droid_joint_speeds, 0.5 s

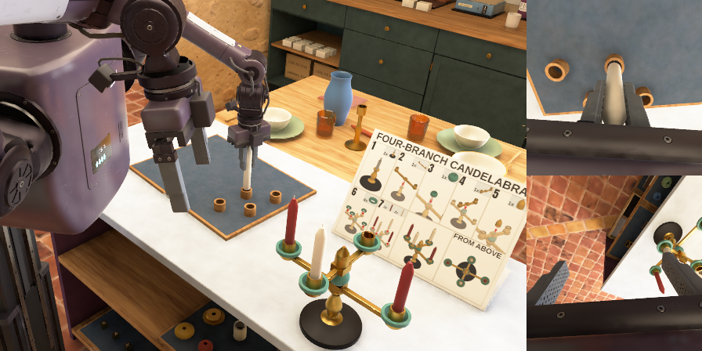R joints 169 40 -110 138 -67 52 -170, 298 -115 495, 20 0 -98, 0 100 0, 110. L joints 63 100 -94 96 -59 2 37, 283 568 122, 0 0 -100, 75 66 0, 20. Torso joints 838. Base. Camera 446 -691 866, -8 85 -52, 99 13 6

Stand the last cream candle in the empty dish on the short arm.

[0.00, 0.00, 0.00, 0.00, 0.00, 0.00, 0.00, 0.00, 0.09, -0.15, 0.22, 0.18, -0.31, -0.11, 0.31, 1.00, 0.000, 0.000, 0.000, 0.000]
